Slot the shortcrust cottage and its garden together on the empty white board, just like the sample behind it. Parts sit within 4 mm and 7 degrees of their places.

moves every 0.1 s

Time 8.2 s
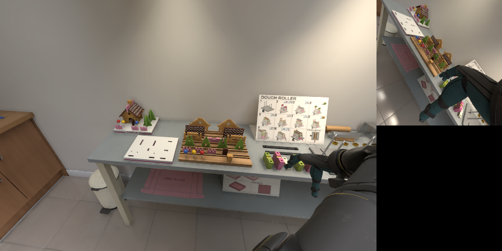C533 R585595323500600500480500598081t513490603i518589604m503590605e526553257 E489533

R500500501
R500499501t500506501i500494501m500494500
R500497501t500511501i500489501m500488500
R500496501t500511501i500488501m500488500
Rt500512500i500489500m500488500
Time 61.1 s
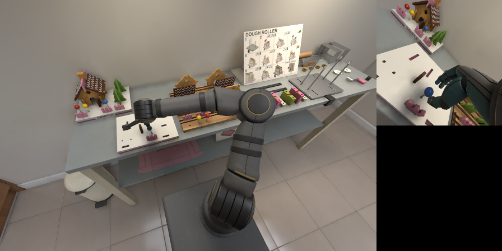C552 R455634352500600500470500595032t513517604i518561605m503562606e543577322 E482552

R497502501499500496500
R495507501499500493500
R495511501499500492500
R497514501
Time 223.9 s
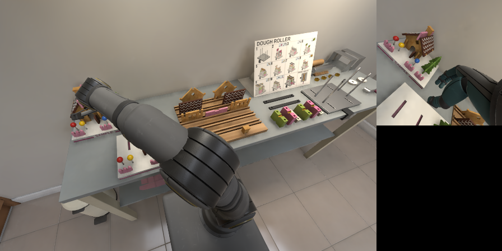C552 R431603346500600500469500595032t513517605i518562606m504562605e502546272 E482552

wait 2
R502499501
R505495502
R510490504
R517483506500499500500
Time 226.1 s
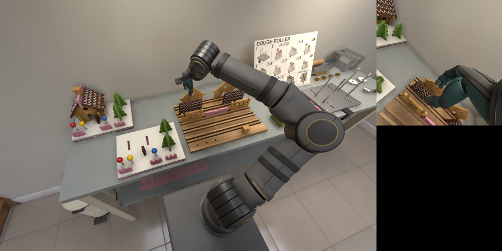C552 R499595374500600500469500595032t513517605i518562606m504562605e569567302 E482552

R517518510e514525511
R512513507500501500500e510519507
R507507504e505512504
R503503502
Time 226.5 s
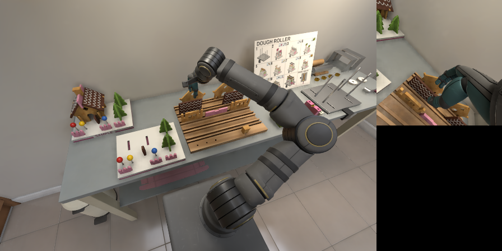C552 R503600376500600500469500595032t513517605i518562606m504562605e573574305 E482552

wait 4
R499500500
R499501500
hold
hold
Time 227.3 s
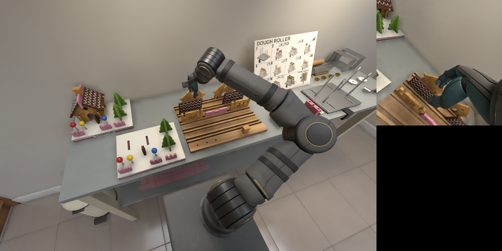C552 R503600376500600500469500595032t513517605i518562606m504562605e573574305 E482552

hold
R500499500t500503500i500496500m500497500
R500500500t500505500i500494500m500495500
R500507500t500505500i500494500
R500518500t500505500i500495500m500495500
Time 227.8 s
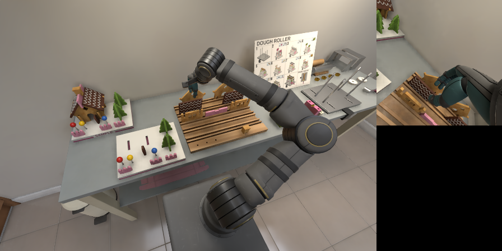C552 R503600376500600500469500595023t513521605i518556606m504558605e573575305 E482552

R500533500t500501500i500498500m499500500
R500543500499500500500t500506499i500495499m500498500
R500547500t499500500i500499500m500499500e508514501
R500544500t500505499i500496499m500497500e507514503
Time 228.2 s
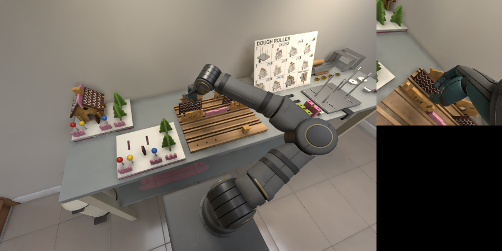C552 R503614376500600500469500595016t513525604i518552605m504555605e575578305 E482552

R500534500t500500501i500502500
R500523500m500499500
Rt500499500
R500504501t500499500i500501500
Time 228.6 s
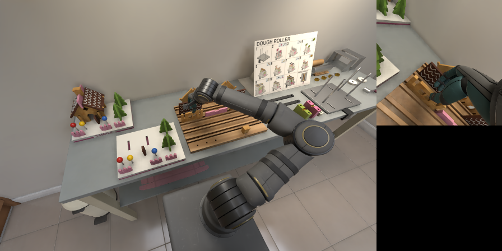C552 R503625376500600499469501595016t513526605i518554605m503554605e577581305 E482552

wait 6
R500500500
hold
hold
R499506500
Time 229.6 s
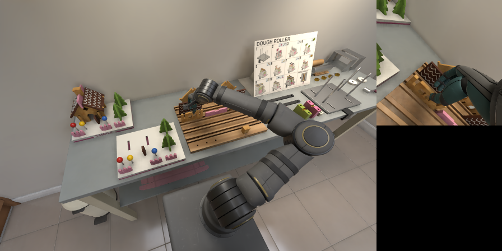C552 R503625376500600500469500595016t513525605i518554605m504554605e577581305 E482552

R497514500
R497526500
R498534500t500503500i500498500m500497500
R500532499t500506500i500496500m500495500e502510503
